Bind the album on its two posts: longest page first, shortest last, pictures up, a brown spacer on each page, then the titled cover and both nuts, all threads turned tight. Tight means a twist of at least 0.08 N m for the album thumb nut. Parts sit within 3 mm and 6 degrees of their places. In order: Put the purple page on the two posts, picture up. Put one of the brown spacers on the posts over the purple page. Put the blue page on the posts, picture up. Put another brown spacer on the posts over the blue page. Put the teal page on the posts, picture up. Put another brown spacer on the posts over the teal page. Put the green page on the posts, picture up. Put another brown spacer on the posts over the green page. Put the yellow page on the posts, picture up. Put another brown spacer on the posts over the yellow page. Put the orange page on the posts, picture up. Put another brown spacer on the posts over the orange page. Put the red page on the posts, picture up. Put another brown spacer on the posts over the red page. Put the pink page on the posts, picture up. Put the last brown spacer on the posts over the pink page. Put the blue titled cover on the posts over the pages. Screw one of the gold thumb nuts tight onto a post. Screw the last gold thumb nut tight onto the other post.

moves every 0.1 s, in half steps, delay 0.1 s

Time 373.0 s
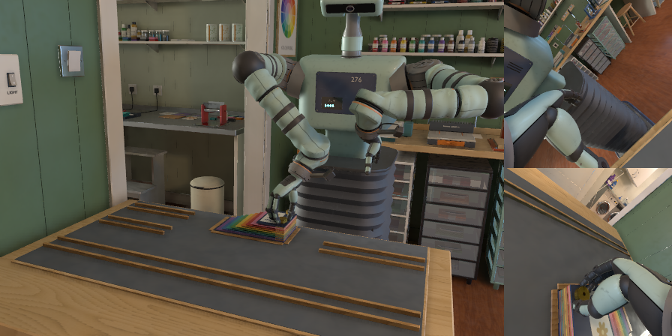C514 R520602529500600500408500461021t513522605i520555605m506556605e496507565 L578570538497600504462502408081t513525594i518396595m503396596e639520516

R498498501500582500500t501508497i499498499m499498498
R501498502498596501500t501514497i499498499m499497498
R500498503498598501500t502512497i499497499
R500496503500598500500i499496499m500495499
R498496504499598498500
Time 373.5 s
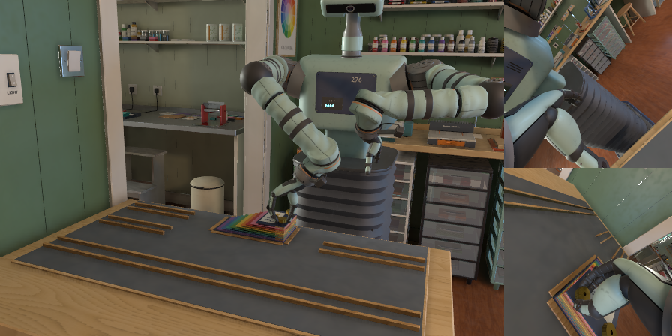C514 R520603529499600500408500539018t512524604i520555605m505555605e502516563 L578570538497600504462502408081t513525594i518396595m503396596e639520516

R498498504499598498500m500495498
R498498504500598500500i499495499
R500496503500596500500
R500496503498596501500
R498498504497598500500
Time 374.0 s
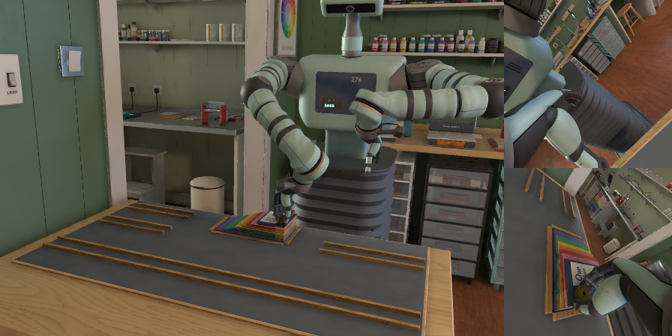C514 R520603529500600500477500597018t513524604i520555605m505555605e500526565 L578570538497600504462502408081t513525594i518396595m503396596e639520516

R499498506499598498500e448540527
R499498506500596500500
R499498506500598500500
R501498504499598498500
R501498504499590498500
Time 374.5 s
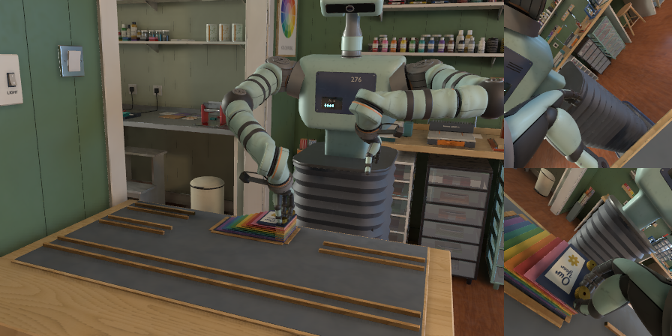C514 R520603529499600500557500582018t513524604i520555605m505555605e486534572 L578570538497600504462502408081t513525594i518396595m503396596e639520516

R500496503499556498500
R501496502497520500500
hold
hold
R501498504500496500500t501508498i500496499m500497499
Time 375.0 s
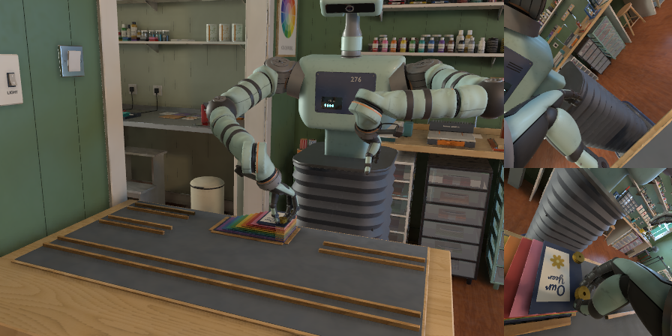C514 R520602529500600500587500549018t512524604i520555605m505555605e476539580 L578570538497600504462502408081t513525594i518396595m503396596e639520516

R501498504500486500500t500503500i500499500m500499500
R501498502500452500500t500499500i500501500m500501500
R501496502500418500500t500499500i500502500m500502500
R501496502500402503500t500498500i500502500m500502500
R501496502500400503500t500498500i500503500m500503500
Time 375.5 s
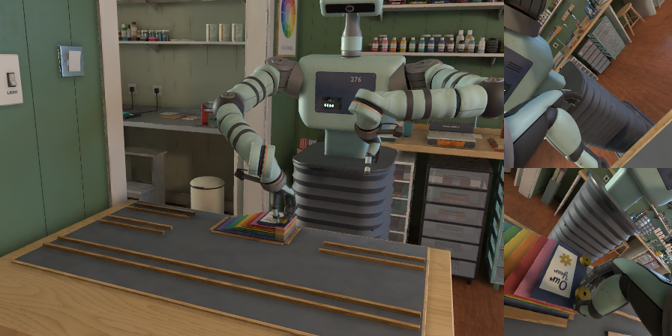C514 R520603529500600500558500582022t513522605i520556605m505557605e488532571 L578570538497600504462502408081t513525594i518396595m503396596e639520516

R501496502500400500500t500497500i500503500
R500494503500398500500i500503500
R501494504500398503500m500501500
R501496504500400503500
R500498503500400500500
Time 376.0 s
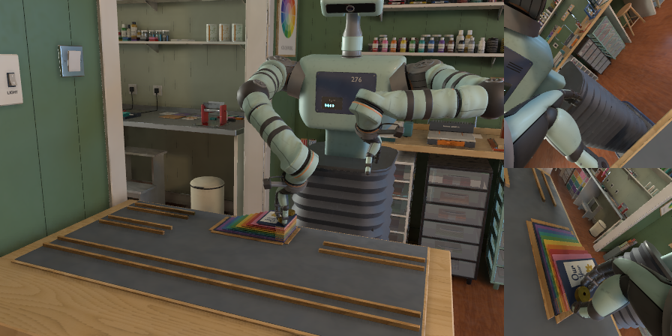C514 R520602529500600500466500594028t513519605i520560606m505559605e501523564 L578570538497600504462502408081t513525594i518396595m503396596e639520516

R500498503500400500500e506470495
R500496503501402502500m500501500
R500496503501402502500
R500498503500402500500
R500498503500402500500
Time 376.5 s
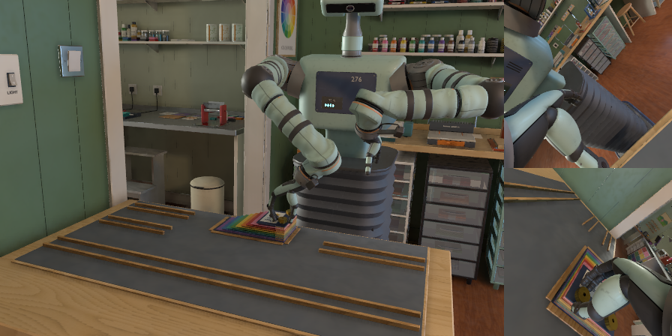C514 R520603529499600500404499527029t513519605i520560606m505560605e501512563 L578570538497600504462502408081t513525594i518396595m503396596e639520516

R500496503500402500500e473466508
R500496503502408499500
R500498503502444499500
R500496503500482500500
hold
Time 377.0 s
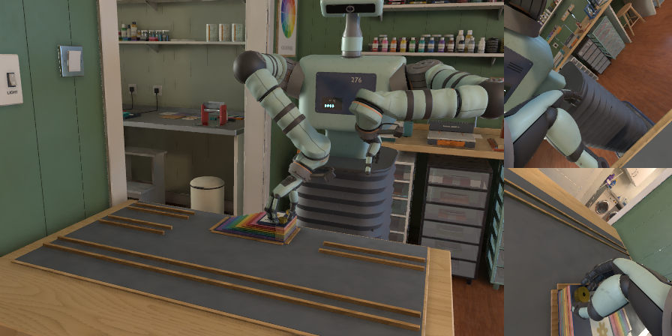C514 R520603529500600500410500457029t513519605i520560606m505560605e496506565 L578570538497600504462502408081t513525594i518396595m503396596e639520516

hold
hold
hold
R497498502
hold
